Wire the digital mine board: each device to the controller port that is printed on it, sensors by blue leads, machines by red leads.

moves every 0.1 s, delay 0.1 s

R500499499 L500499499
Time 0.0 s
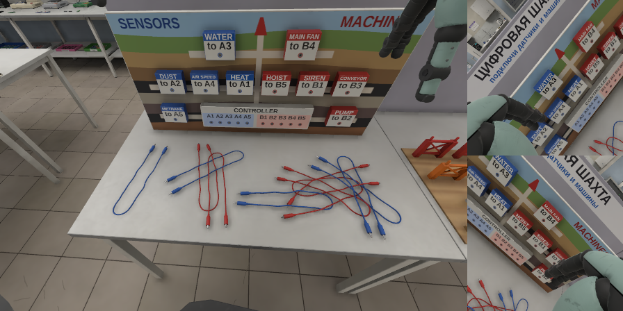C548 R545528301500600500519500598081t513490603i518589604m503590605e608506254 L468513323500600500481500402081t513510603i518411604m503411605e401507286 E511540

Lm500501500
L500498498i498500500m500516499
Li496500500m500537488
Li496500500m501546468
Li497500500m502534464
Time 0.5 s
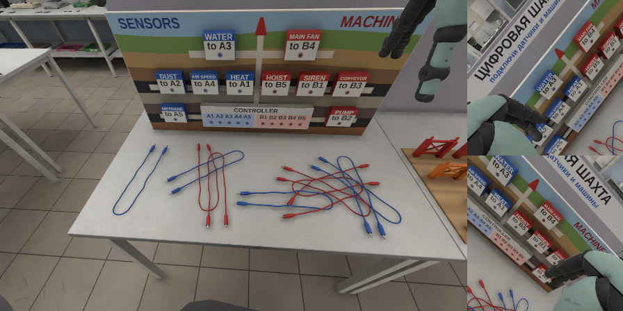C548 R545528301500600499519501598081t513490603i518589604m503590605e608506254 L468513323500600500481500402073t513510603i515411604m503439599e401507286 E511540

Lm501515474
hold
Lm500502494
Lm500500496
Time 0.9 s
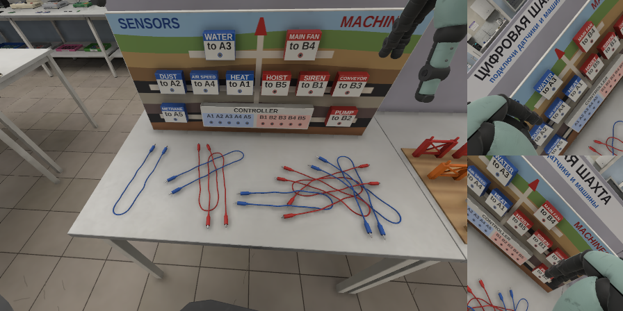C548 R545528301500600499519501598081t513490603i518589604m503590605e608506254 L468513323500600500481500402061t513511603i513411604m505463566e401507286 E511540

Rm500499500
Ri498500500m500484499
Ri496500500m500463488
Ri496500500m501454468
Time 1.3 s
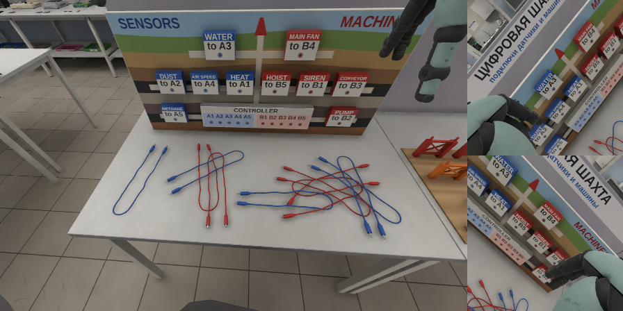C548 R545528301500600499519501598081t513490603i517589604m503579605e608506254 L468513323500600500481500402061t513511603i513411604m505463563e401507286 E511540

Ri497500500m502466463
hold
hold
Rm500499494
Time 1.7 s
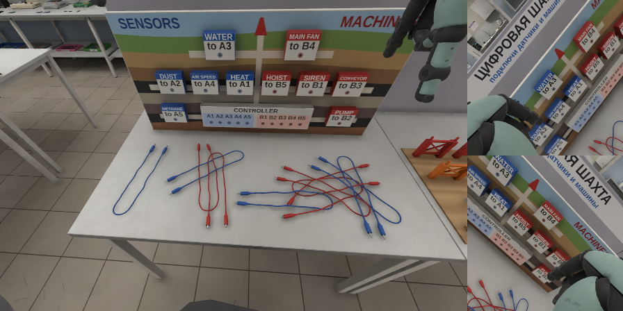C548 R545528301500600499519501598061t513490603i513589604m505537567e608506254 L468513323500600500481500402061t513511603i513411604m505463563e401507286 E511540

hold
Rt500506501i500495501 Lt500494501i500505501
Rt500509500i500490498 Lt500491500i500510498
Rt500511495i500487493 Lt500488495i500512493
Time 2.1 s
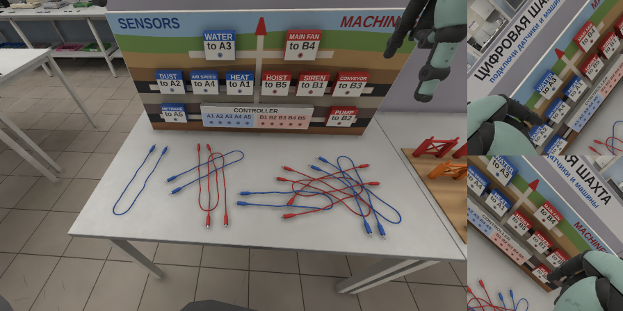C548 R545528301500600499519501598052t513495604i513582605m505537563e608506254 L468513323500600500481500402052t513505604i513418605m505463563e401507286 E511540

Rt500513488i500487486 Lt500487488i500513486
Rt500511487i500490489 Lt500489487i500511489
Rt500511491i500490494 Lt500489491i500510494
Rt501511496i501490499 Lt501490496i501510499
